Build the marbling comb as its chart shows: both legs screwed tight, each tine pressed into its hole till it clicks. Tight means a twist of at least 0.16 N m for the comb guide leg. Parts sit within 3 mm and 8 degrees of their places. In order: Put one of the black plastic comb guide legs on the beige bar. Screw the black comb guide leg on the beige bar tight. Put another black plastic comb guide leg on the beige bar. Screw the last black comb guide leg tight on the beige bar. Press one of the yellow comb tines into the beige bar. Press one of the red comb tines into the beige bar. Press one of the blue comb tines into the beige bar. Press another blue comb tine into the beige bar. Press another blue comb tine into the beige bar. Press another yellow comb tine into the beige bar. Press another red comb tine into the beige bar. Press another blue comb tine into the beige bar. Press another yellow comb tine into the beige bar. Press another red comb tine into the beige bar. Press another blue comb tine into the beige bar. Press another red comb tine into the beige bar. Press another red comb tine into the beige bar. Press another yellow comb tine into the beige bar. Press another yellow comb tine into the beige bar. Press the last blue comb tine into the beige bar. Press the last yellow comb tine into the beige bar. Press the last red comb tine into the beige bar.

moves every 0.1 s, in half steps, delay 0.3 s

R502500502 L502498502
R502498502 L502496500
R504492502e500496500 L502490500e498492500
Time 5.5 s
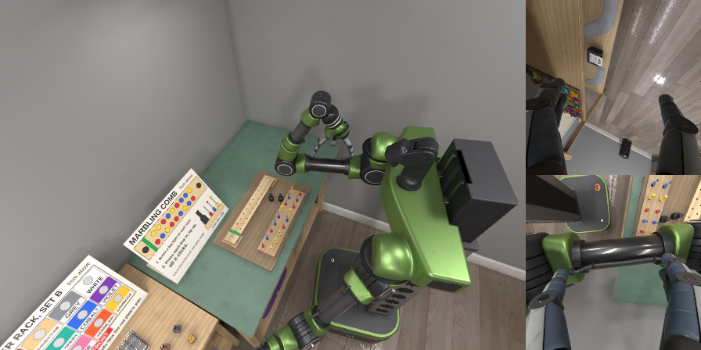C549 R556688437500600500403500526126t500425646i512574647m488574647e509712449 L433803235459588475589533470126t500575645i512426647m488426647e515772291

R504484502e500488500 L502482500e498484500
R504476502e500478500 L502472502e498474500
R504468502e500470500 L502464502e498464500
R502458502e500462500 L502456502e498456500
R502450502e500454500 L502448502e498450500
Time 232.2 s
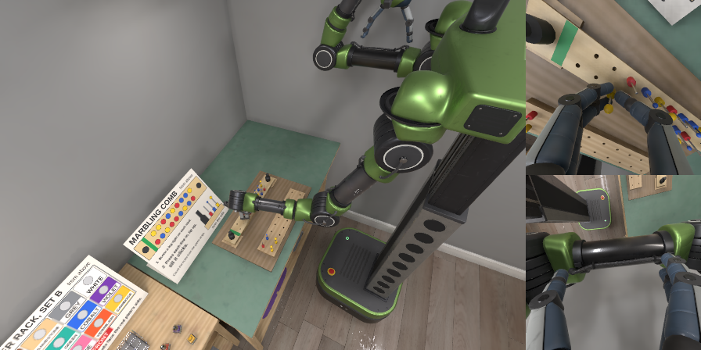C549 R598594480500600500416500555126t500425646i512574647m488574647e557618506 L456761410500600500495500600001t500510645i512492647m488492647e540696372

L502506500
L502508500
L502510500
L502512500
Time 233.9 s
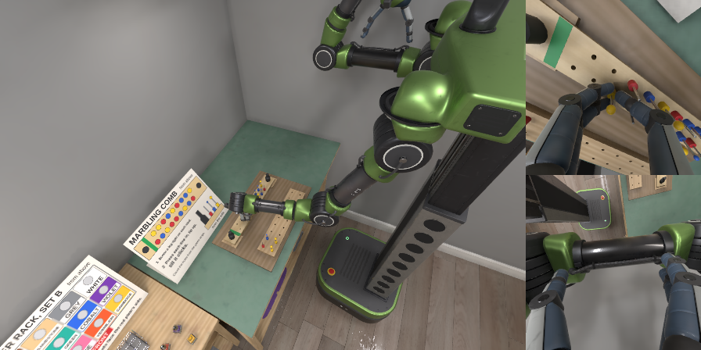C549 R598594480500600500416500555126t500425646i512574647m488574647e557618506 L455764410500600500495500600001t500511645i512493647m488493647e540696372

L504448496t500504500i500494500m500494500
L507420493i500494500m500494500
L517408485500498500500
L543422462500490500500
L571446436500484500500
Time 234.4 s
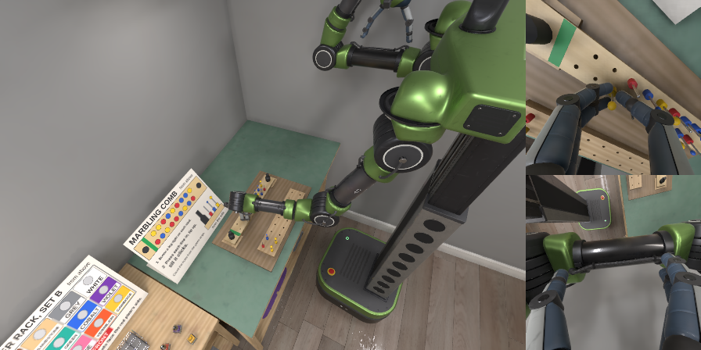C549 R597594480500600500416500555126t500425646i512574647m488574647e557618506 L455761410500600500495500600006t500513645i512490647m488490646e540696372

L595474414500478500500
L607488405500474500500
L610496401500470500500
L611498403500470498500
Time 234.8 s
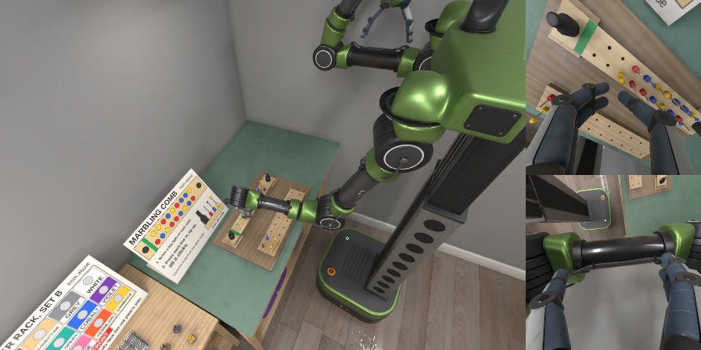C549 R597594480500600500416500555126t500425646i512574647m488574647e557618506 L460748405500600500491500600012t500515645i512486647m488486646e547698369

L603504410500472498500
L592510420500478498500
L569522438500484500500
L549530456500490500500
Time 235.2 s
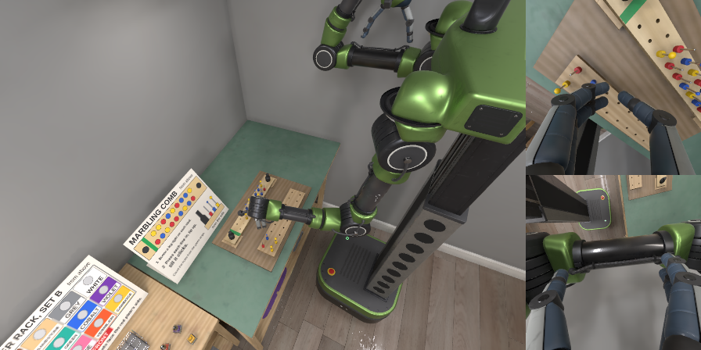C549 R598594479500600500416500555126t500425646i512574647m488574647e557618506 L477747390499600500476500597012t500515645i512486647m488486646e567702364

L528526476
hold
L506506496498498500500
hold
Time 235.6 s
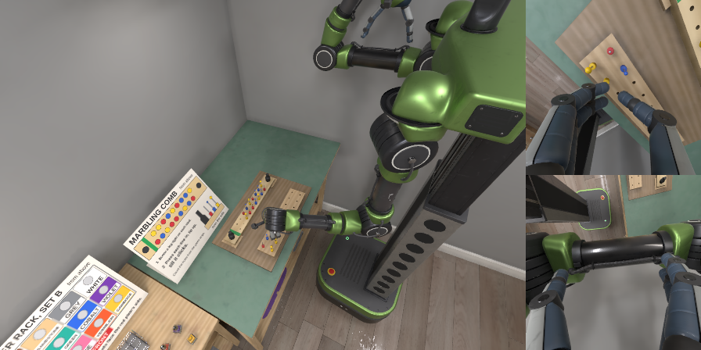C549 R598594480500600500416500555126t500425646i512574647m488574647e557618506 L490750378500600501465499594012t500515645i512486647m488486646e582703363

hold
L502498500500500500500
L502508500t500502500i500499500m500499500
L502524500
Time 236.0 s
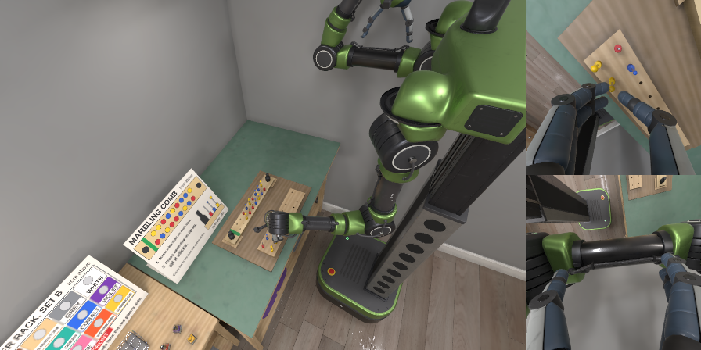C549 R597594480500600500416500555126t500425646i512574647m488574647e557618506 L490752377500600500464500593012t500515645i512486647m488486646e583702363

L502544500t500501500
L502560500i500499500m500499500
L502562500
L502552500
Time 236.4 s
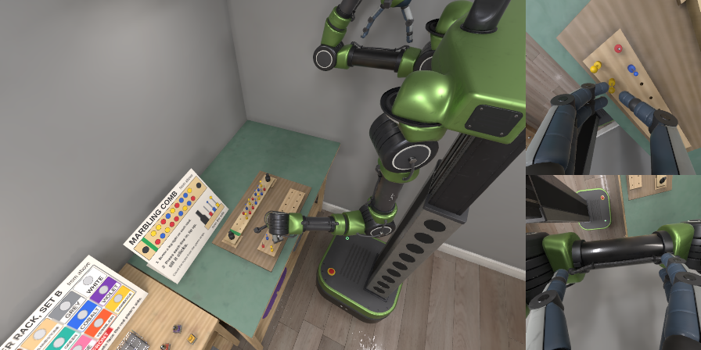C549 R598594480500600500416500555126t500425646i512574647m488574647e557618506 L491755377500600500464500593014t500517645i512485647m488485646e583702363

L502536500
hold
L502508500
hold
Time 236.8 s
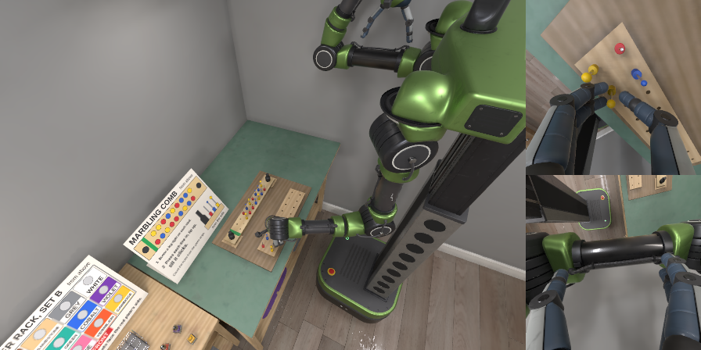C549 R598594480500600500416500555126t500425646i512574647m488574647e557618506 L491764377500600500464500593015t500517645i512484647m488485646e583702363

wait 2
Lt500495500i500505500m500505500
hold
Lt500495500i500505500
Lt500495500i500506500m500505500
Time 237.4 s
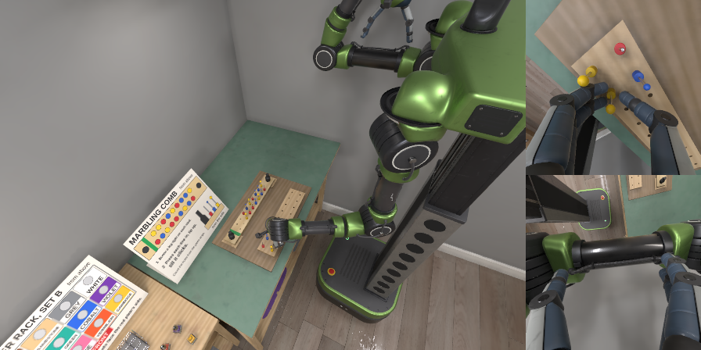C549 R598594480500600500416500555126t500425646i512574647m488574647e557618506 L491765377500600500465500593015t500516645i512485647m488485646e583702363

Lt500495500i500505500m500505500
Lt500501500i500503500m500502500
L502490500t500497498i500503498m500502498
L502472500t500495498i500503498m500503498
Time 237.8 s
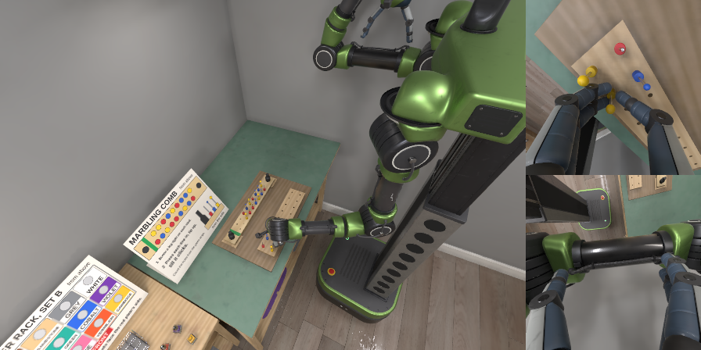C549 R598594480500600500416500555126t500425646i512574647m488574647e557618506 L491765377500600500465500593003t500511646i512490647m488490647e583702363

L502446500t500494498i500503498
L502418500i500504498m500503499
L485408511500502500500
L456412532500504500500i500504499
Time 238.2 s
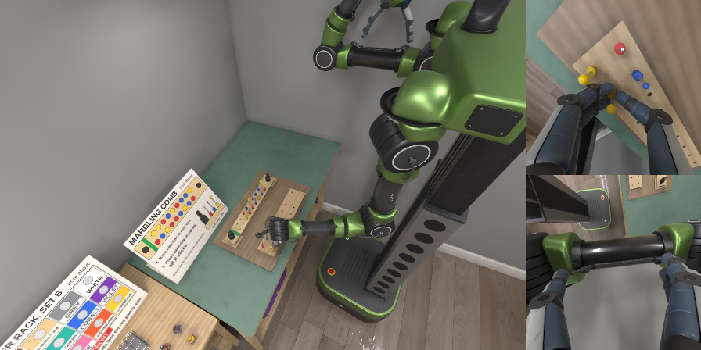C549 R598594480500600500416500555126t500425646i512574647m488574647e557618506 L491763377500600500464500593002t500510645i512491647m488491646e583702363

L426434554500506500500
L401460572500508498500
L390482581500510498500
L384492585500512500500
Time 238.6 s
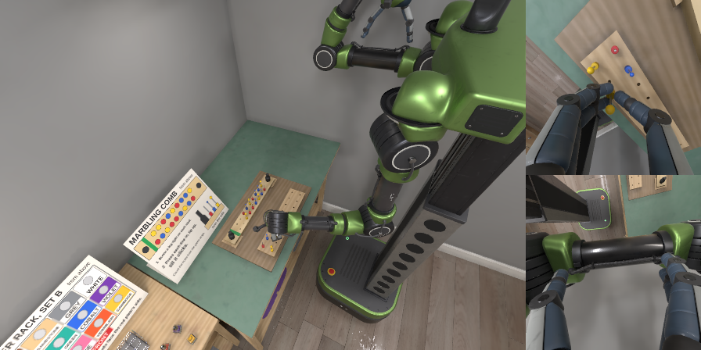C549 R598594480500600500416500555126t500425646i512574647m488574647e557618506 L487749380499600500466500594001t500510645i512492647m488491646e577703363

L387496587500512500500
L387496587502512502500
L390504585502510502500
L394520581502510502500
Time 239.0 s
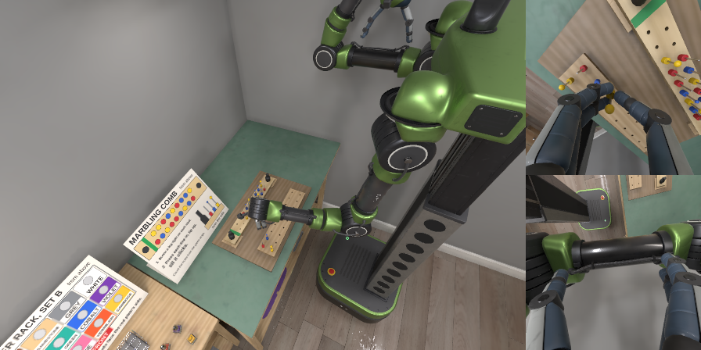C549 R597594480500600500416500555126t500425646i512574647m488574647e557618506 L470746393501600500471501596001t500510645i512492647m488491646e557701365

L417542563
L447562540
L477566518500502502500
L496558504
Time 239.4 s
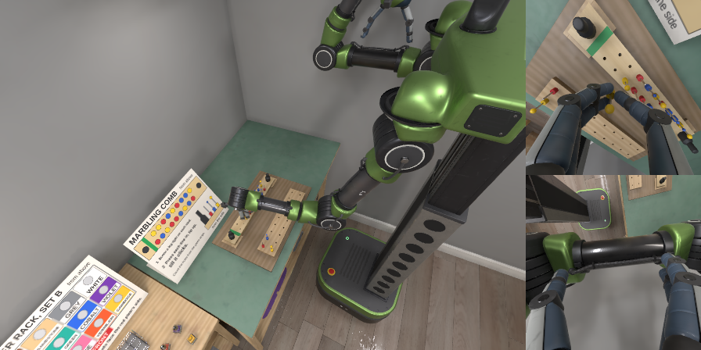C549 R598594480500600500416500555126t500425646i512574647m488574647e557618506 L452748406501600500477500597001t500510645i512492647m488491646e538695371

L504540500
L504522498
hold
hold
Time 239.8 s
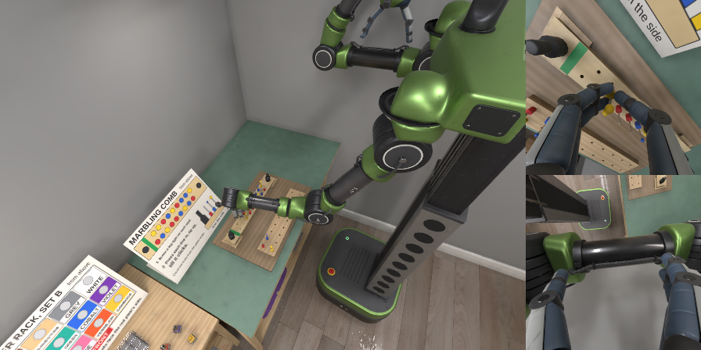C549 R597594480500600500416500555126t500425646i512574647m488574647e557618506 L447758410501600500478500598001t500510645i512492647m488491646e535693373

hold
hold
hold
L502500500
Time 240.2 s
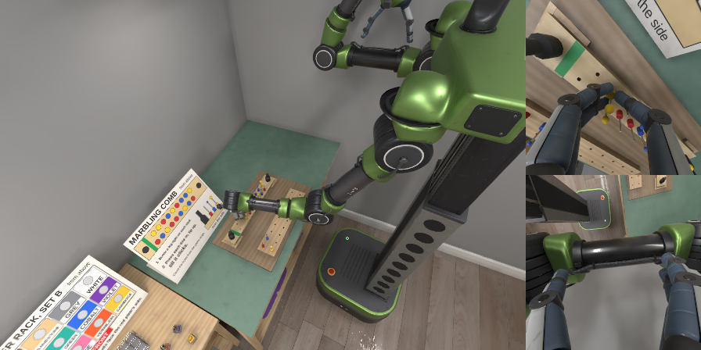C549 R598594480500600500416500555126t500425646i512574647m488574647e557618506 L447760410500600500478500597001t500510645i512492647m488491646e535693373

hold
L500502500
L500504500
L502504500
L502504500
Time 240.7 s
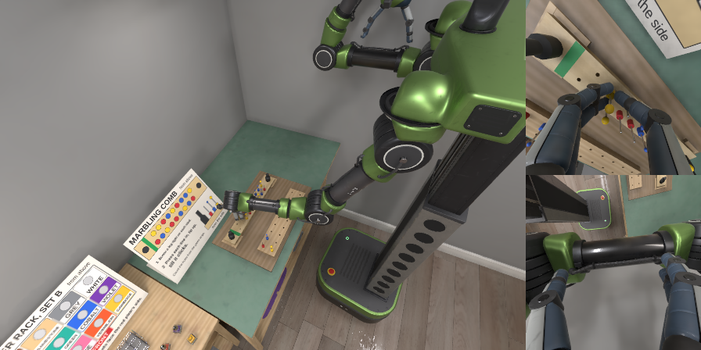C549 R598594479500600500416500555126t500425646i512574647m488574647e557618506 L447760410500600500478500597001t500510645i512492647m488491646e535693373

L502504500
L502504500
L502508500
L502510500
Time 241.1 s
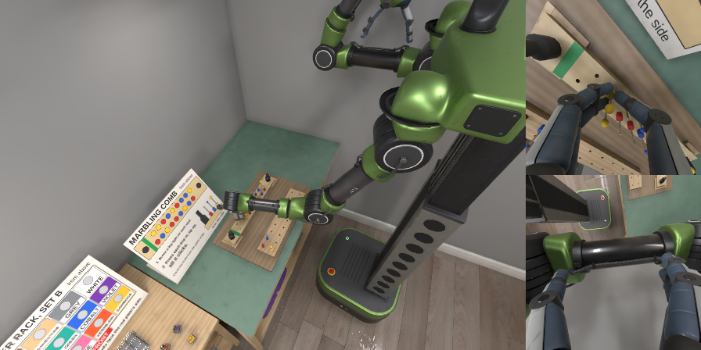C549 R597594480500600500416500555126t500425646i512574647m488574647e557618506 L447761410500600500478500598001t500510645i512492647m488491646e534693373

L502512500
L502512500
L502510500
L502508500
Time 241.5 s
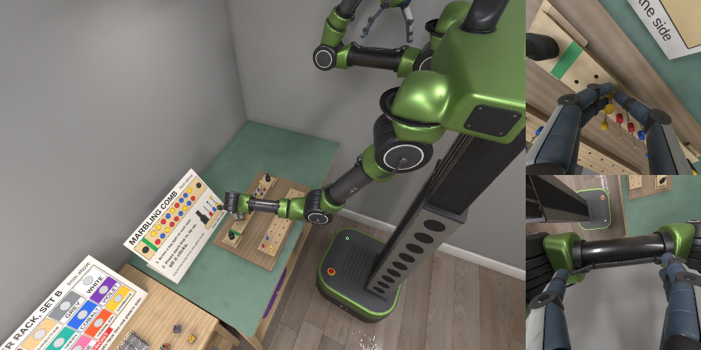C549 R598594480500600500416500555126t500425646i512574647m488574647e557618506 L447763410500600500478500597001t500510645i512492647m488491646e534693373

L502498500
hold
hold
hold
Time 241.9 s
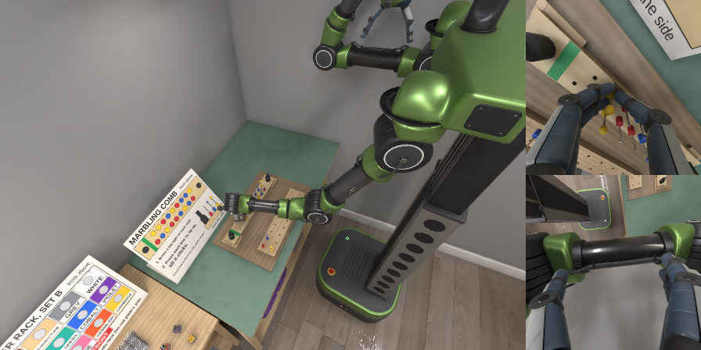C549 R598594480500600500416500555126t500425646i512574647m488574647e557618506 L447764410500600500478500597001t500509645i512492647m488491646e534693373

hold
hold
L502496498
L502490498t500498499i500501499m500502499
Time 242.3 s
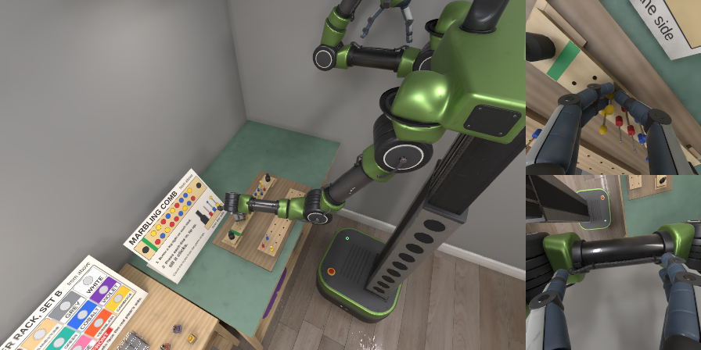C549 R598594480500600500416500555126t500425646i512574647m488574647e557618506 L447764410500600500478500597001t500509645i512492647m488491646e534693373

L502474498t500502500i500497500m500498500
L502452498t500505500i500494500m500496500
L506424498t500505500i500494500m500496500
L513410491500498500500
L540420471500496500500
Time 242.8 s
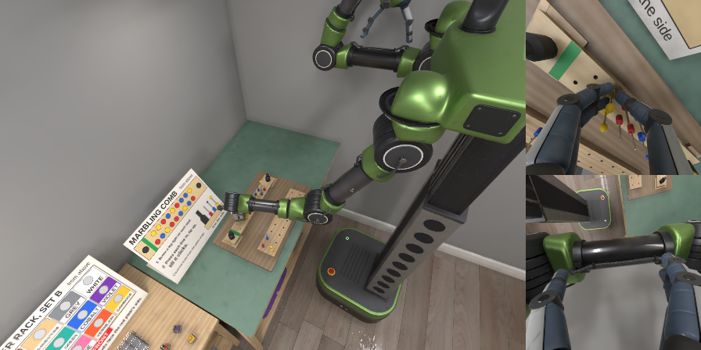C549 R597594480500600500416500555126t500425646i512574647m488574647e557618506 L447761410500600500478500598005t500511645i512490646m488489646e535693373

L568442446500492500500
L591470429500490500500
L602486418500488500500
L608494415500488498500
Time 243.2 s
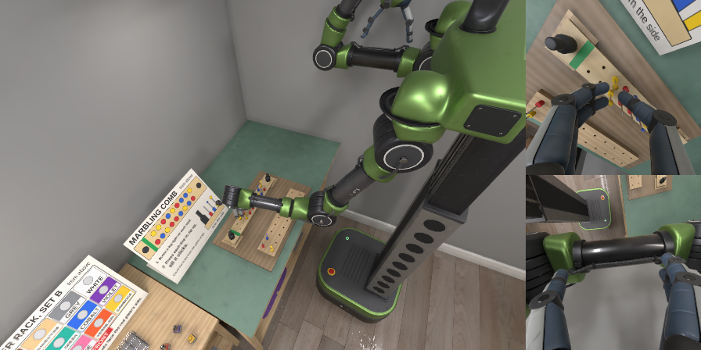C549 R597594480500600500416500555126t500425646i512574647m488574647e557618506 L451749406500600500476500597012t500515645i512486647m488486646e540696370

L608498415500486498500
L600504422500488498500
L589512431500490500500
L568522446
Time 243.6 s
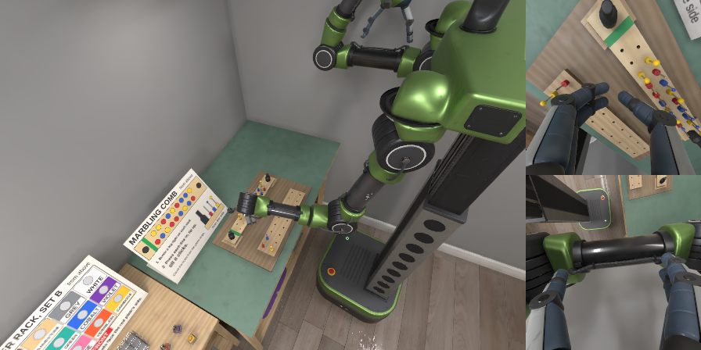C549 R598594479500600500416500555126t500425646i512574647m488574647e557618506 L467747393500600501470499595012t500515645i512486647m488486646e558701365

L547530462498496498500
L526526480
L513516491498498498500
hold
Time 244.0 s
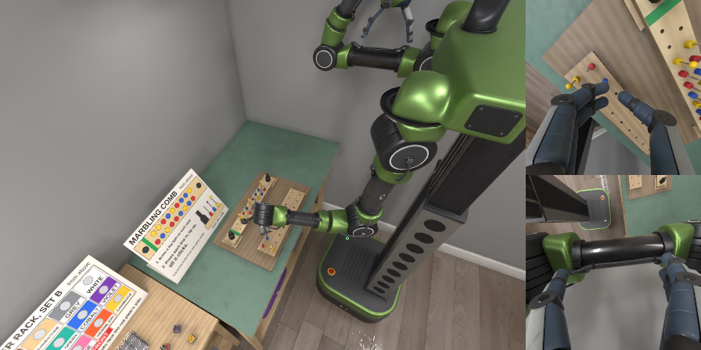C549 R598594480500600500416500555126t500425646i512574647m488574647e557618506 L479750384499600501465499594012t500515645i512486647m488486646e571703363

hold
hold
hold
L502516500t500501500i500499500m500498500
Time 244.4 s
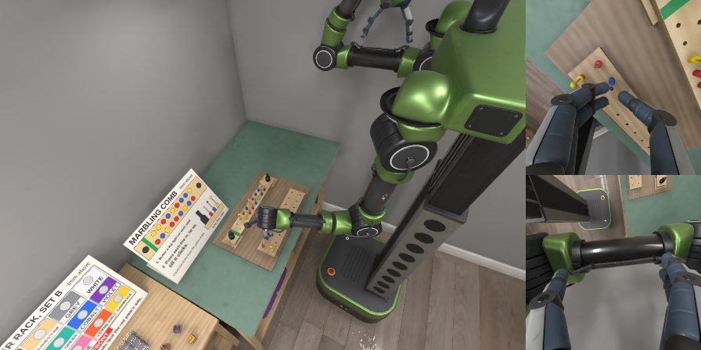C549 R597594480500600500416500555126t500425646i512574647m488574647e557618506 L480752382500600500465500594012t500515645i512486647m488486646e573703363

L502534500
L502554500t500501500
L502562500
L502558500
L502546498
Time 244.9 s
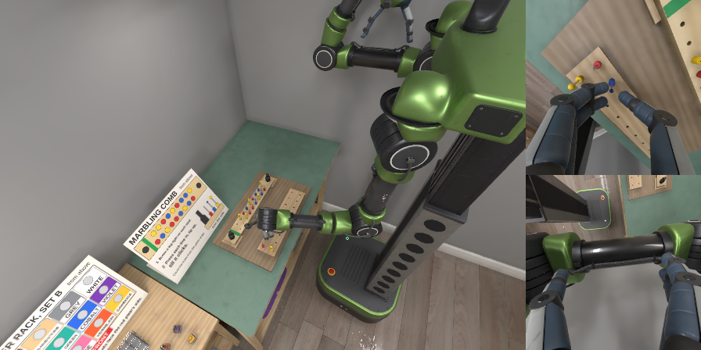C549 R598594480500600500416500555126t500425646i512574647m488574647e557618506 L481755382500600500465500594014t500516645i512485647m488485646e573703363

L502528498
hold
hold
L502500500
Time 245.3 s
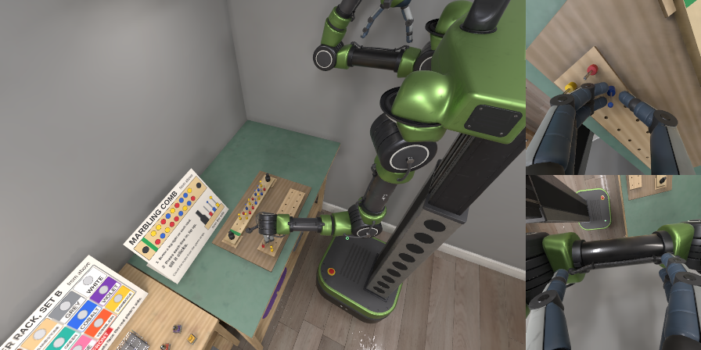C549 R598594480500600500416500555126t500425646i512574647m488574647e557618506 L481764382501600500465500594014t500516645i512485647m488484646e573703363

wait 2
Lt500495500i500505500m500504500
hold
Lt500495500i500505500m500504500
Lt500495500i500505500m500505500
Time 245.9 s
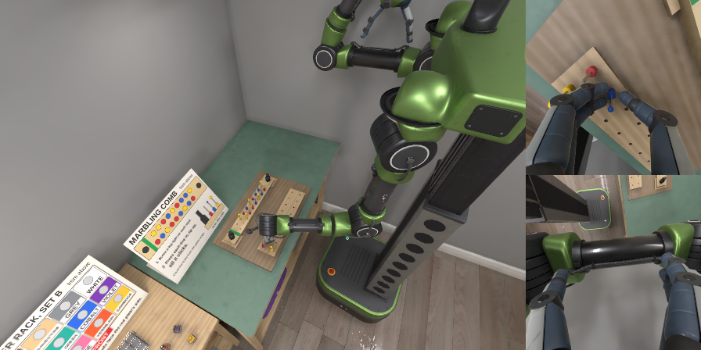C549 R598594480500600500416500555126t500425646i512574647m488574647e557618506 L481765382500600500465500594013t500515645i512486647m488485646e573703363

Lt500495500i500505500
Lt500500499i500501500m500505500
L502490500t500497498i500502498m500502499
L502474500t500495497i500504498m500503498
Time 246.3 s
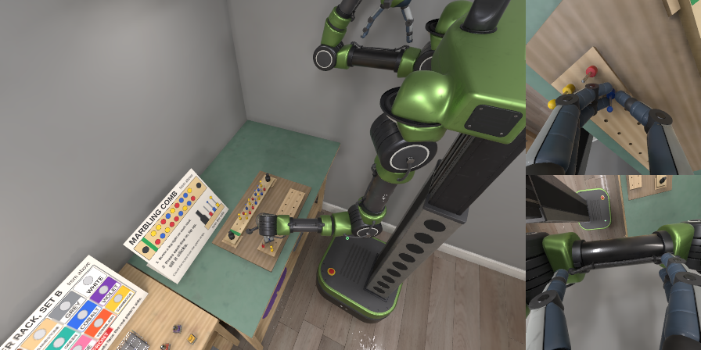C549 R598594480500600500416500555126t500425646i512574647m488574647e557618506 L481765382500600500465500594003t500510646i512491647m488489647e573703363

L502450500m500501498
L502426500i500503499m500502499
L491414507500504502500t500496499m500503499
L470412522500510500500
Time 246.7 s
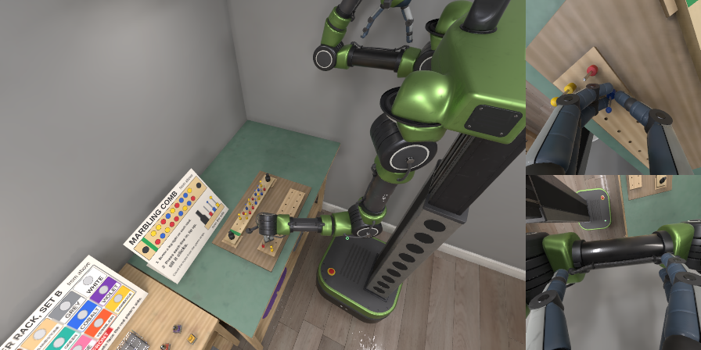C549 R598594480500600500416500555126t500425646i512574647m488574647e557618506 L481762382500600500465500593002t500510645i512492646m488490646e573703363

L441428541500518500500
L418452557500526500500
L403476568502530500500
L398490574502534500500
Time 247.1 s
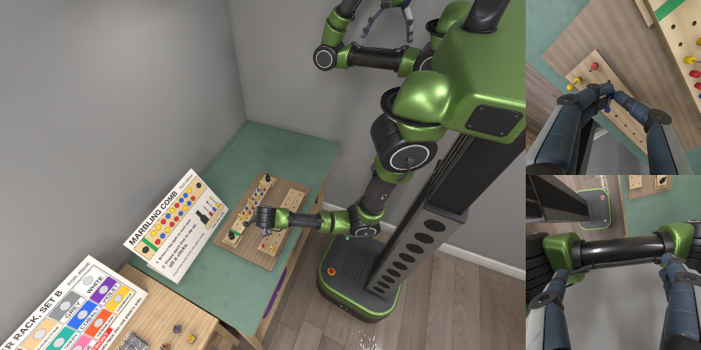C549 R598594479500600500416500555126t500425646i512574647m488574647e557618506 L477749385500600500469500595001t500509645i512492646m488490646e568703363

L399506572502532500500
L411524565500528500500
L432546552500522500500
L460560531
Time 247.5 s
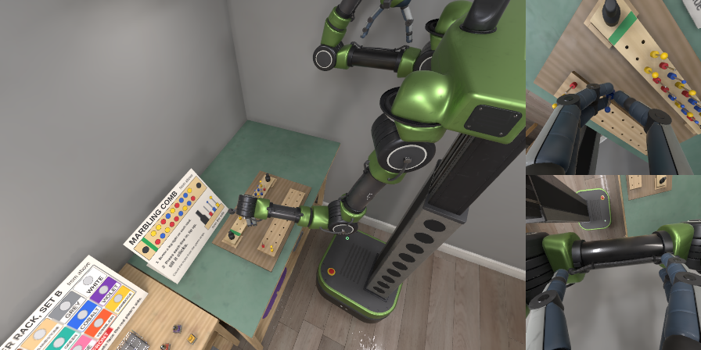C549 R597594480500600500416500555126t500425646i512574647m488574647e557618506 L461747396500600500485500599001t500509645i512492646m488490646e549699367

L483562513
L496554502
L502536500
L502520500
